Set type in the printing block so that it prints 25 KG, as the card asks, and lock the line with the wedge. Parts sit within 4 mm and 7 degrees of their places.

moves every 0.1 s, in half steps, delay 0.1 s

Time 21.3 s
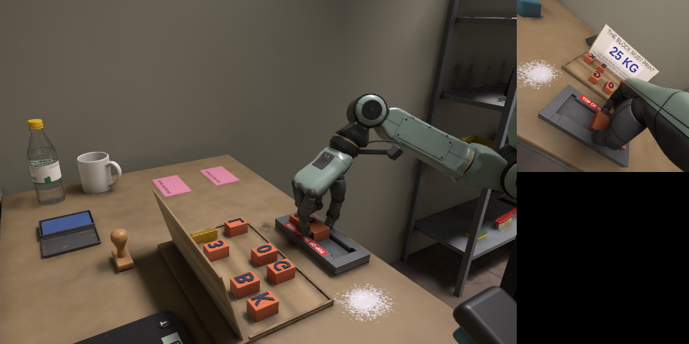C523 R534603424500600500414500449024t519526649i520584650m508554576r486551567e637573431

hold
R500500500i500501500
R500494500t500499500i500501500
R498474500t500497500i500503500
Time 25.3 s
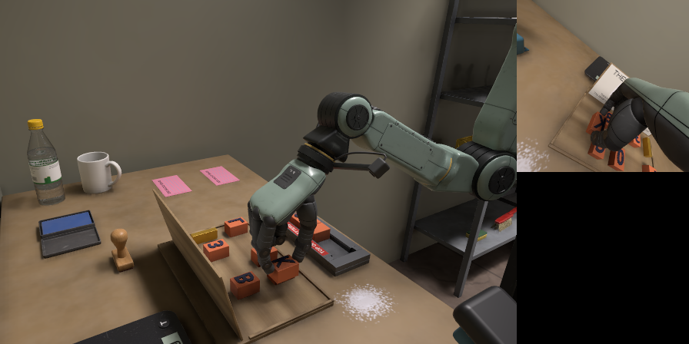C523 R514594383499600500414499449024t519524648i521582650m508552586r486549576e614570425

R561502589r500500497
R561502589m500500496r500501497
R562504585m500500496r500501497
R556506578
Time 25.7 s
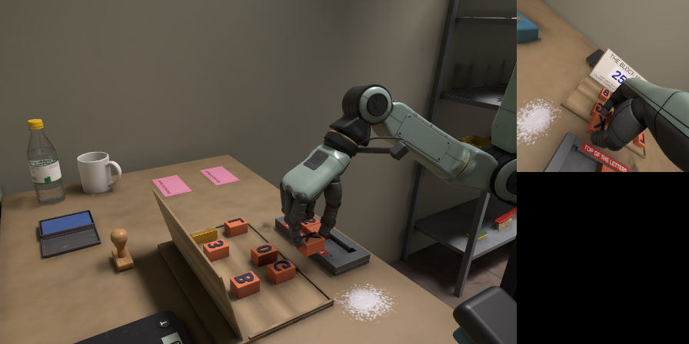C523 R527594402499600500414499449024t519524649i521581650m508552581r486549573e629573430

R542508562m500501497r500501497
R529508542
R514506520
R503502506m500501498r500501498
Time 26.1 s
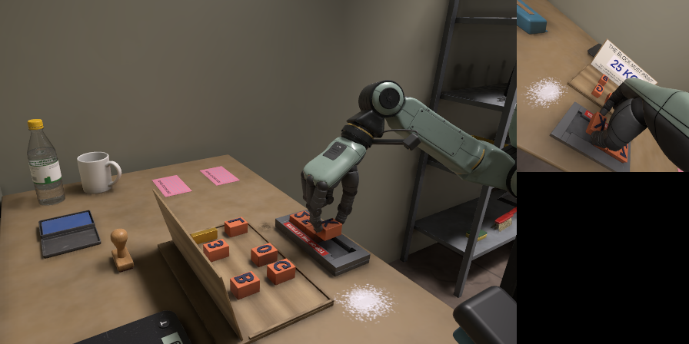C523 R538595416499600500414499449024t519524649i521581650m508553577r486550569e640573431

hold
R500500500
hold
hold
R498504500500502500500
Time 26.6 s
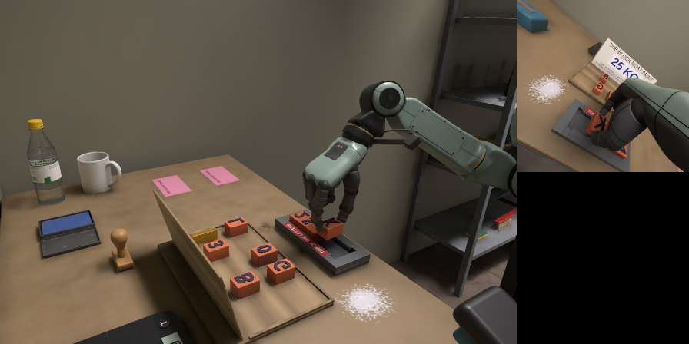C523 R538595417500600500414500449025t519524649i521581650m508554575r486551567e640573431

R498508500498504500500
R500516500
R500522502
R499524504
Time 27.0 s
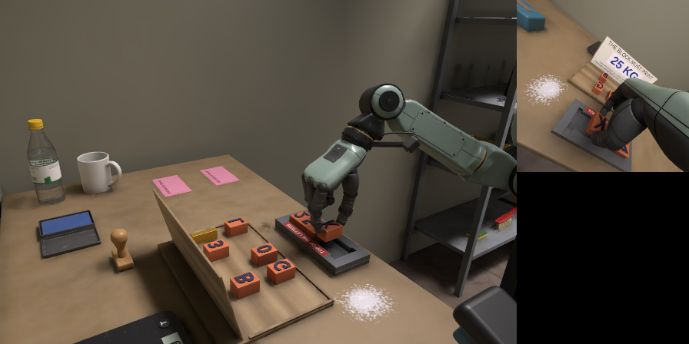C523 R538597416500600499413500450025t519524649i521581650m508554575r486551567e640573431

R497520504
R497514506
R497508506
R497504504
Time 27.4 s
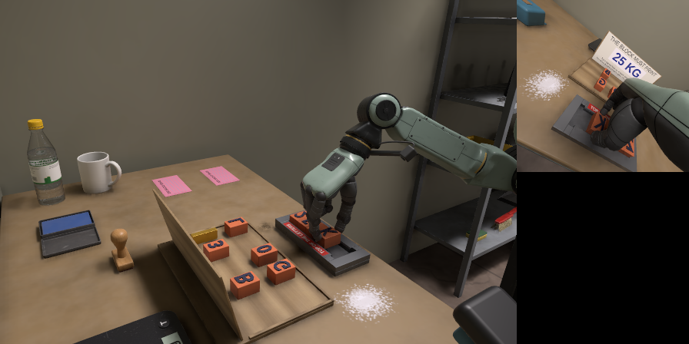C523 R537602417500600499413500450025t519524649i521582650m508554575r486551567e642573431

hold
hold
hold
R500500500t501507499i501493499
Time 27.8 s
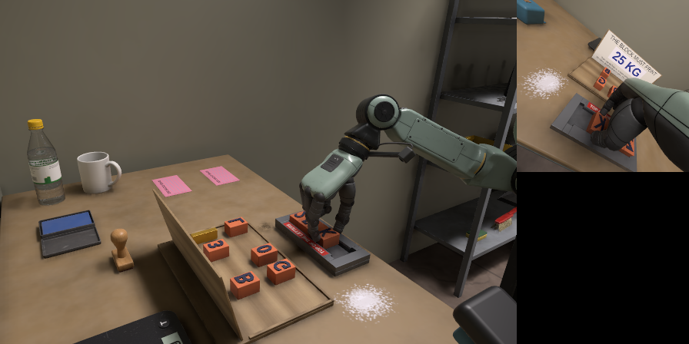C523 R537602418500600499413500450025t519524649i521582650m508554575r486551567e641573431

R500502500t500501500i500500501
Rt500499500i500501500
hold
R500498500t500499500i500500499
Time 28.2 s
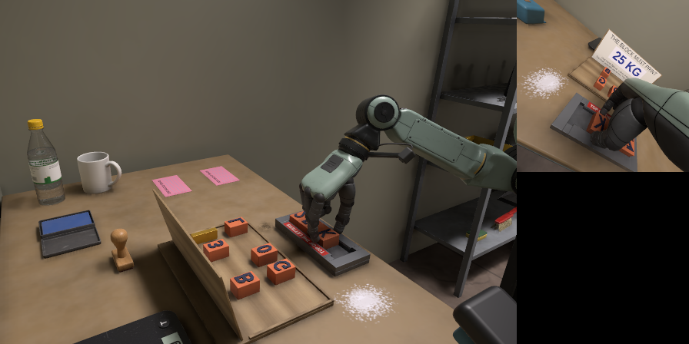C523 R537603418500600499413500450027t519523649i521584651m508554575r486551567e641573431

R500492500t500499500i500501500
R498476498t500495500i499505500m500500501r500500501
R493462491t500492500i499511500m500499506r500498506
R470468468t500492500i499512500m500499507r500499506
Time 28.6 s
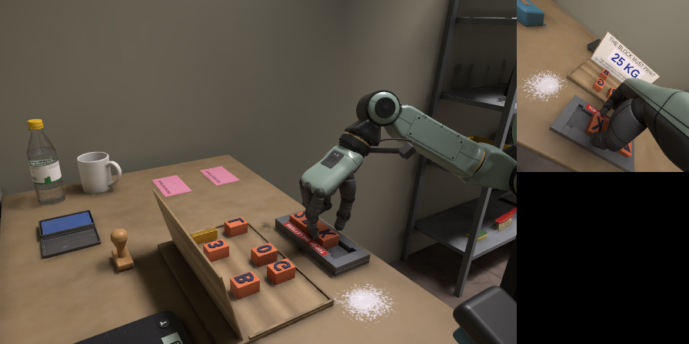C523 R536599417500600499413499450031t519520649i520586651m508554576r486551568e641573431

R447484443t501496500m500500507r500499506
R433494427t501500500m500500507r500499506
R429498424500498500500t500502500i500500499m500500506r500499506
R435504427m500499505
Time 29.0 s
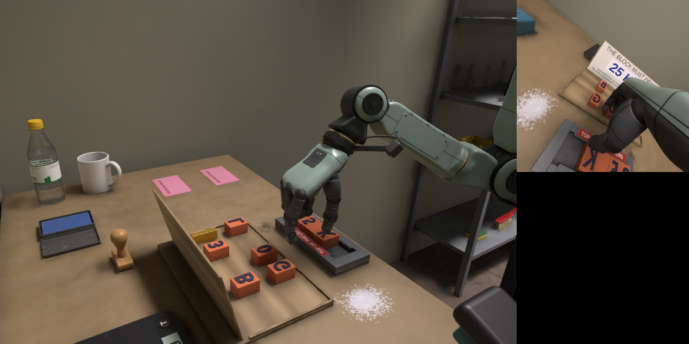C523 R525596405501600500413500450041t520515649i519597651m508553585r486549576e629573431

R442510434500498502500
R458518452m500500502
R473522472m500500501
R487514488
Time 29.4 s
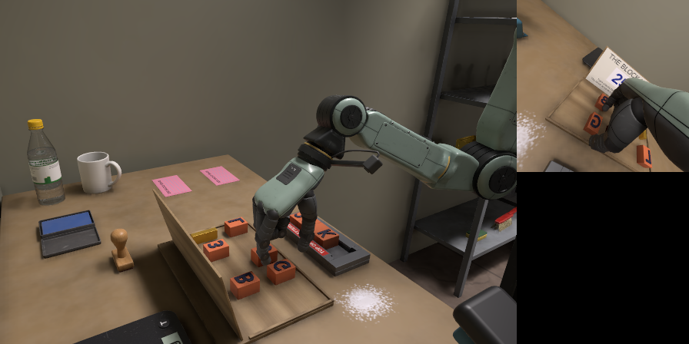C523 R513599393501600500414501449039t519516649i519596650m508552589r486549579e616571427

R496504497
hold
hold
hold
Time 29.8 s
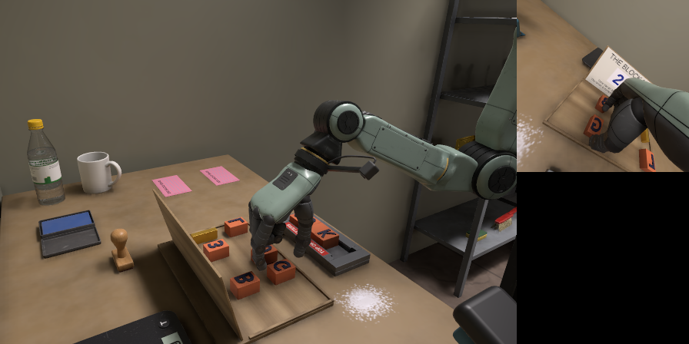C523 R512600392500600500414500449039t519516649i519596650m508552590r486549579e615571427

R502510500t500501500i500498500
R502518502t500505500i500495501
R502518502
R500516502t500505500i500495500
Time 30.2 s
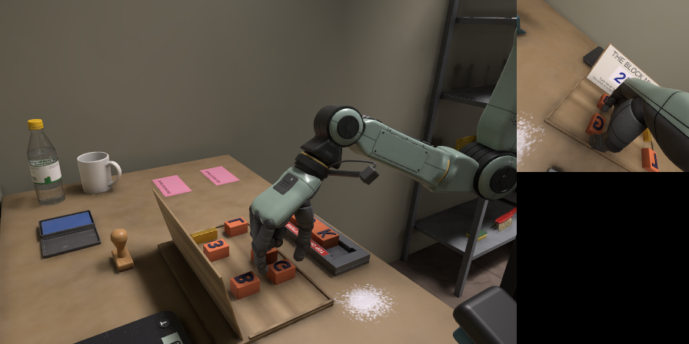C523 R512602392500600500414500449035t519518649i519593650m508552590r486549579e616571427

R500512500t500504500i500494500
R500508500t500504500i500493500
Rt500504500
Rt500504500i500493500
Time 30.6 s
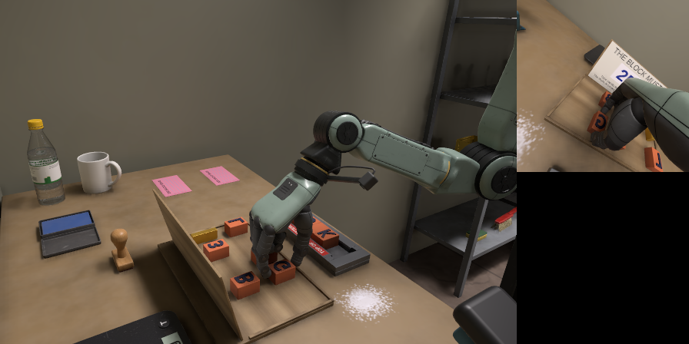C523 R512605392500600500414500449027t519523649i520586650m508552589r486549579e617571427

Rt501505500i501493500
R498496500t501503499i501494499
R500478500t501508498i501491497m500500497r500500498
R504458503t501513497i502487496m500500496r500500496
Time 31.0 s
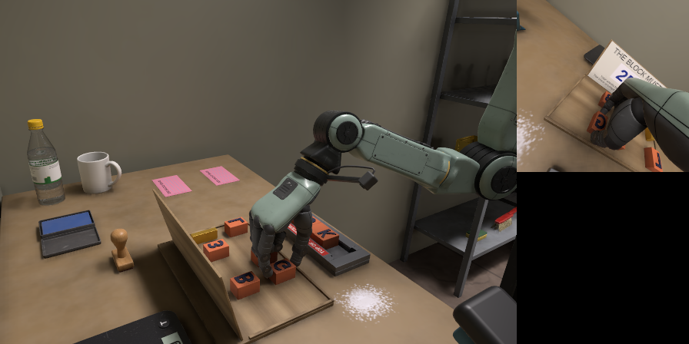C523 R512604392500600500414500449025t519524649i520583651m508552589r486549579e617571427

R524452515t501514497
R548456531t501514498m500500496r500500497
R571474546m500500496r500500497
R586492554m500500496r500500497
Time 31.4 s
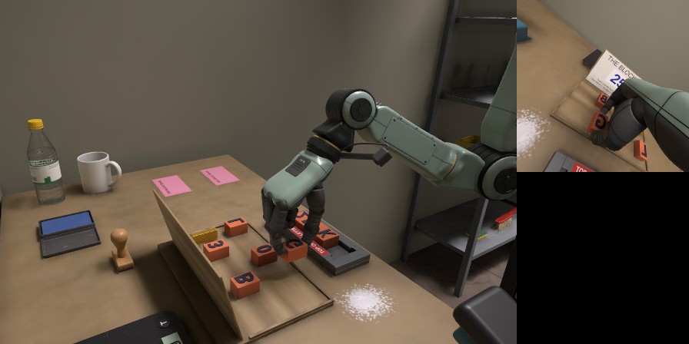C523 R519594396499600500414499449023t520525648i521583650m508552584r486549575e619572428

R587504556m500500496r500501497
R582506551m500500496r500501497
R563508541
R543510526m500500497r500501497
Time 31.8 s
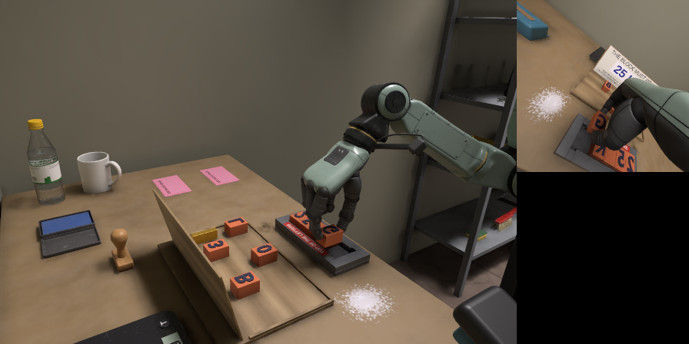C523 R539594408499600499414499449023t520525649i521583650m508553579r486550571e641573431

R521508513
Rm500501498r500501498
R500500500
hold
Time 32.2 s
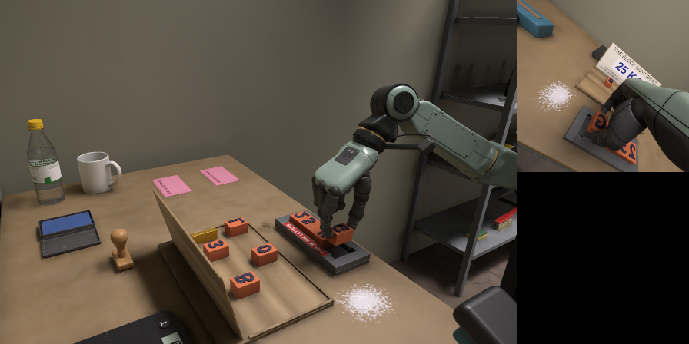C523 R541595410500600500414499449024t520525649i521583650m508553577r486551568e644573431

hold
R500508500
R500518502500502498500
R500524502
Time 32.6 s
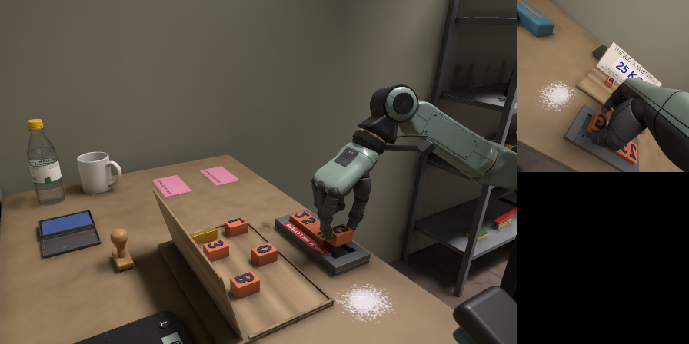C523 R542597410500600500414500449024t520525649i521583650m508554576r486551568e644573431

R500524502
R499522504
R497520504500500502500
R497514506
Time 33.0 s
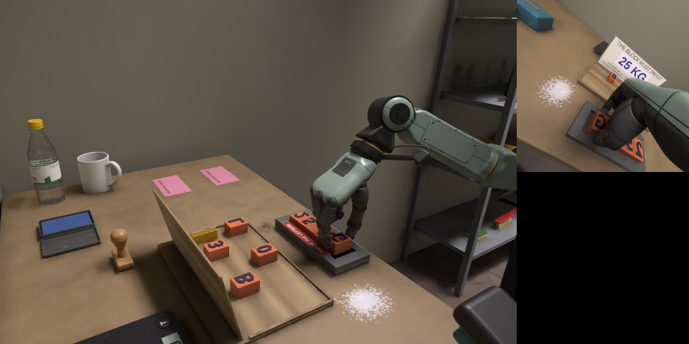C523 R541602411501600500414501450024t520525649i521583650m508554576r486551568e646573431

R497508506
R497504504
hold
hold
Rt501510498i501491498
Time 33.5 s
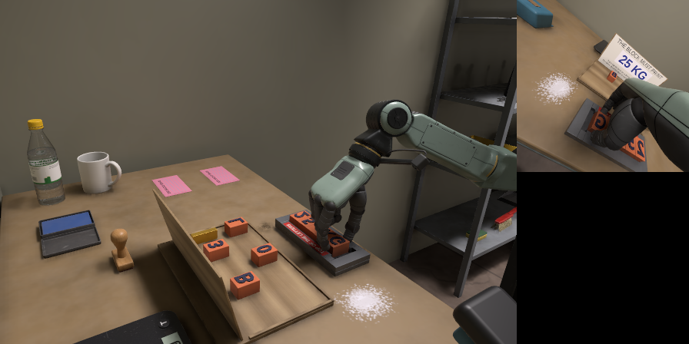C523 R541604412500600500414500450024t520525649i521583650m508554576r486551568e646573431

R500502500t500503500i500497500
Rt500499500i500501500
hold
R500500502t500499500i500501500
R500494502i500501500
R498476500t500497500i500503500
R492462501t500494500i500509500m500499504r500499503
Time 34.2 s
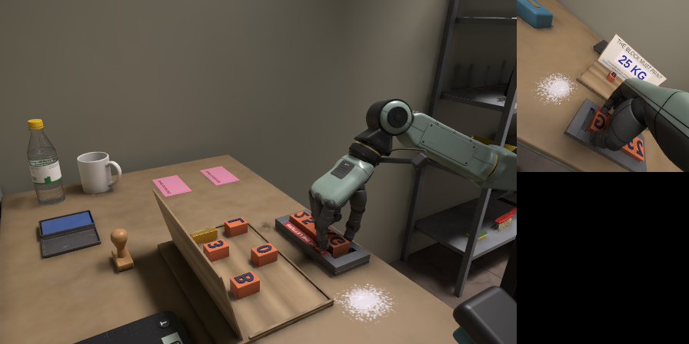C523 R541602412500600500414500450027t520523649i521585650m508554576r486551568e646573431

R461464505t500491500i499511500m500500507r500499506
R428474509t500490500i499512500m500500507r500499506
R406488510i499509500m500500507r500499507
R398496511m500500506r500499506
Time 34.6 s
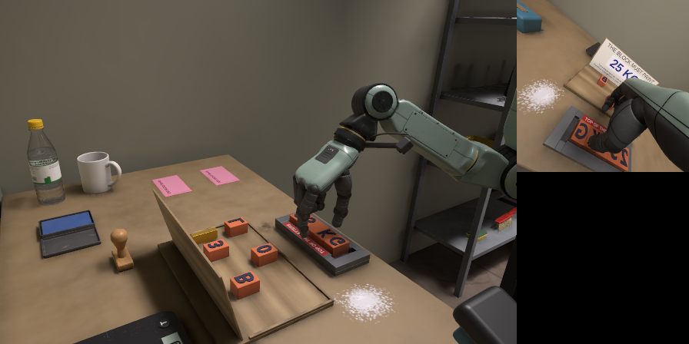C523 R530596413500600500414500450043t520513649i520597650m508553583r486550574e635573431

R397498513m500499505r500499505
R399498513m500500503
R399500513
R397500513m500500501
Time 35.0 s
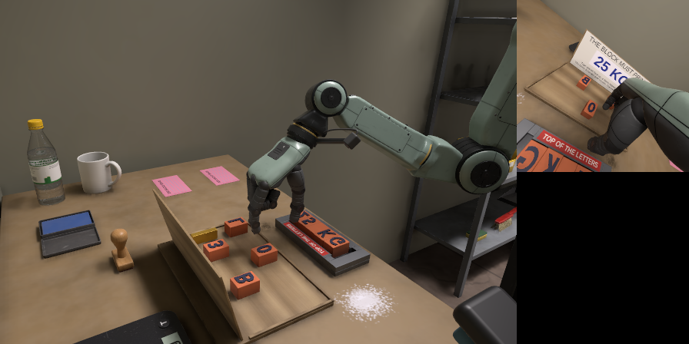C523 R508595416501600500414501450047t520511649i519601650m508552589r486549580e613570432

R397500513502498502500
R398500511
R404504512
R414510511
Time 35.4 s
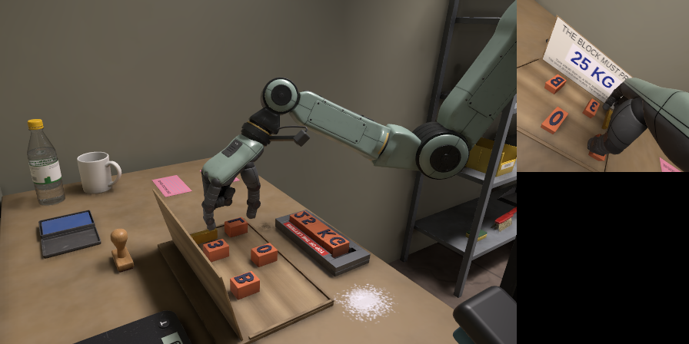C523 R485596419501600500414501449047t520511649i519601650m508552590r486549580e593563434

R436518508
R461522505
R484516502
hold
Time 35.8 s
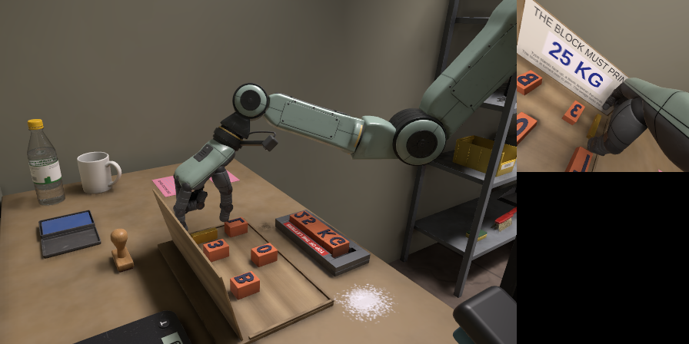C523 R473600421501600500414501449047t520511649i519601650m508552590r486549580e580556435

R500500500500500502500
hold
R500502500
hold
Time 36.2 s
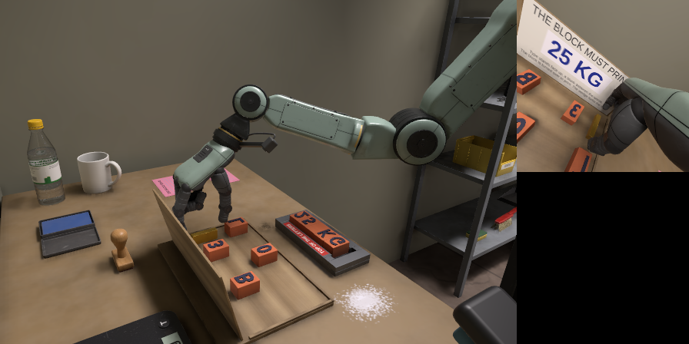C523 R473600421500600500414500449047t520511649i519601650m508552590r486549580e581556435

hold
hold
R502508500t500504500i500497500
R500520500t500505500i500496500
R500524500i500495500
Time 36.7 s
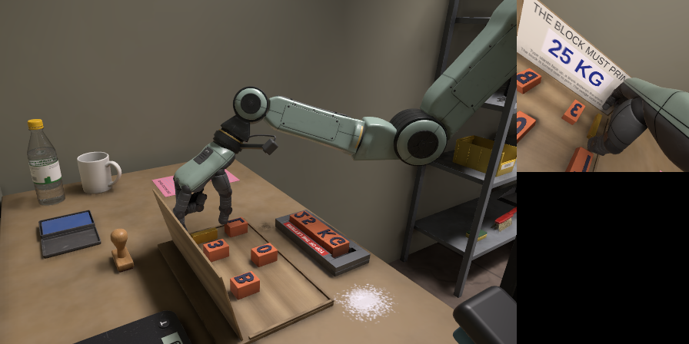C523 R473601421500600500414500449045t520512649i519600650m508552590r486549580e581556435

R500520500t500505500i500495500
R500514498i500495500
R500508500t500504500i500495500
Rt500504500i500495500
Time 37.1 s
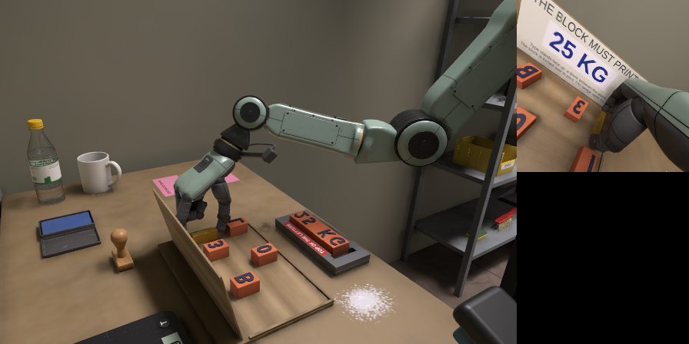C523 R473605421500600500414500449036t520518649i519593650m508552590r486549580e581557435

R500502500t500504500i500495500
Rt500500499i500499500
R500496500t500504499i501495499m500500499r500500499
R502476500t500510499i501490499m500500496r500500496
R506456499t501513499i502487498
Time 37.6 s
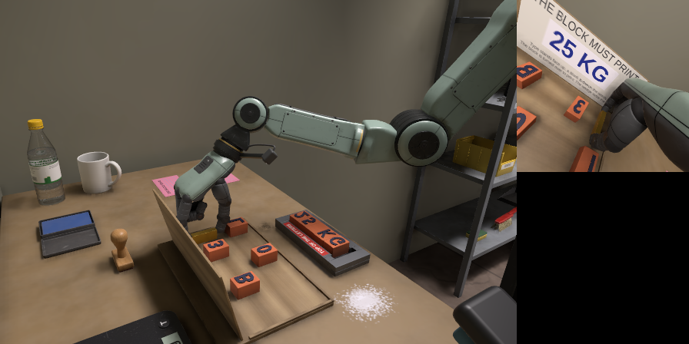C523 R473605421500600500414500449034t520519648i519591650m508552589r486549580e582557435

R529450494i501488498m500500496r500500496
R558456489t501514498i501486498m500500496r500500497
R587474483m500500496r500500497
R604490479m500500496r500501497
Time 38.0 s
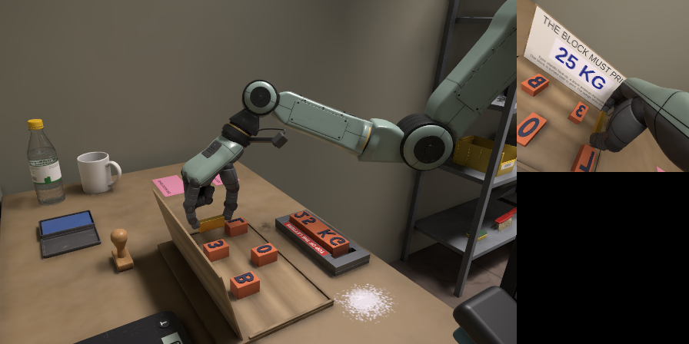C523 R481595419499600500414500449032t520520649i519590650m508552584r486549574e590562434

R610500478m500500496r500501497
R610502478
R612502478m500500496r500501497
R612502478
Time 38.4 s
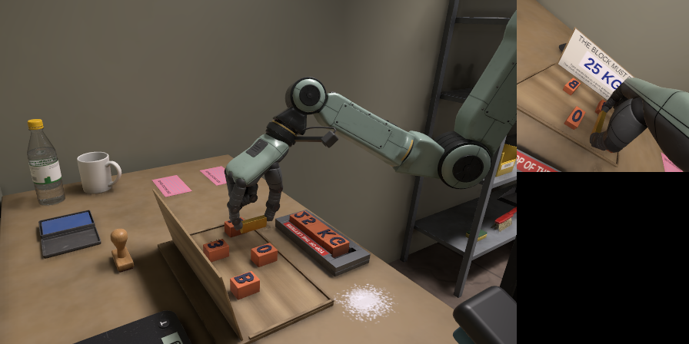C523 R502594415499600500414499449032t520520649i519590650m508552579r486550571e606568432

R612502478
R610502478m500502498r500501498
R608504480
R599506481
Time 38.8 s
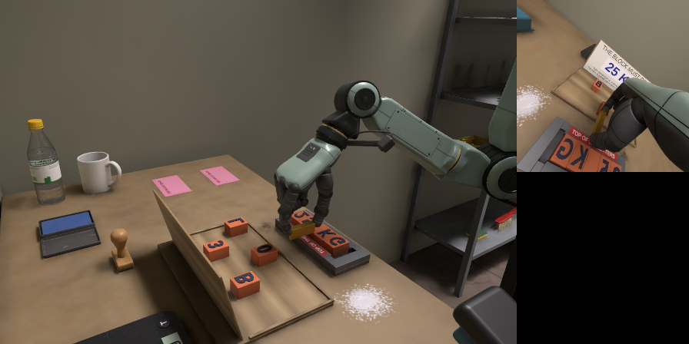C523 R526594410499600500414499449032t520520649i519590650m508553576r486551569e628573431

R577508484
R552508489
R527506495
hold
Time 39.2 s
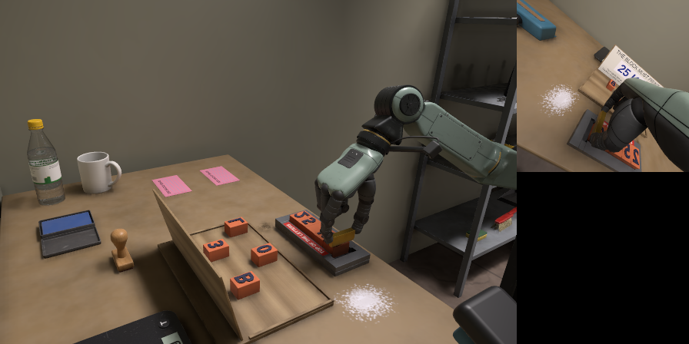C523 R543595406499600500414500449033t520520649i519590650m508554575r486551567e646573432

hold
hold
hold
R502510498508500487500
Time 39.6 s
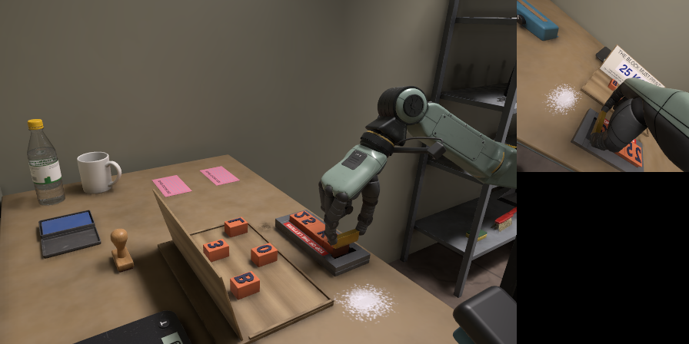C523 R544596406500600500414500449033t520520649i519590650m508554575r486551567e646573432

R503520496515498478500
R496520497515498478500
R494518499512500483500
R494514499507500491500
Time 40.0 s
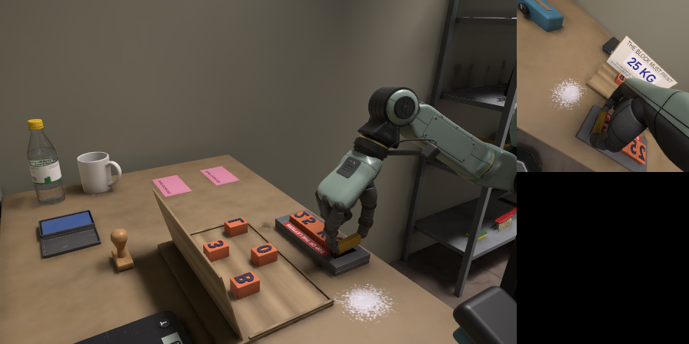C523 R545599406512599508416515449033t520520649i519590650m508554575r486551567e639573431

R496510499
R494504497
R491502495498500502500
R491502495495500505500
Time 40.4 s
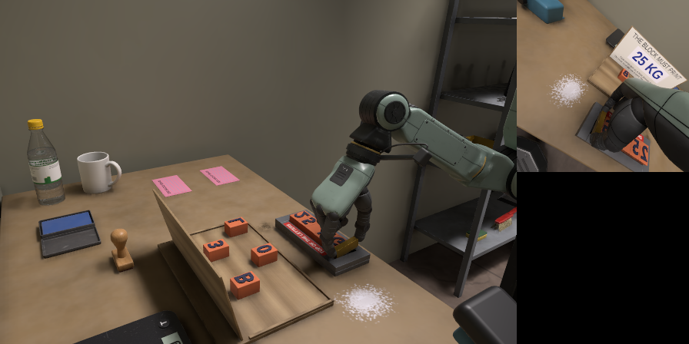C523 R544602406517598512416520449033t520520649i519590650m508554575r486551567e635573431

R496504499492500511500
R502504502490500517500
R506506503489500519500
R505508505490500517500
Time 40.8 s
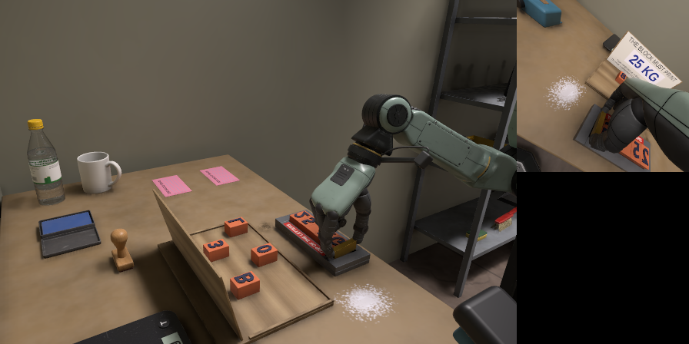C523 R543602406509599507415511448034t520518649i519588650m508554575r486551567e640573432

R507508505492500513500
R505504505495500507500
R506502503
hold
